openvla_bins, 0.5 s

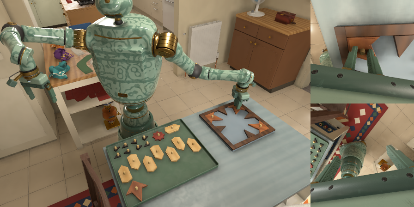R -511 -24 936, 4 78 63, -96 -13 23, 110. L 502 13 1263, 5 77 64, 17 62 -76, 24. Base. Camera 1670, -5 -77 -63

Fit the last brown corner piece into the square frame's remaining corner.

128 128 128 128 128 128 255 89 134 89 127 125 125 62 128 128 128
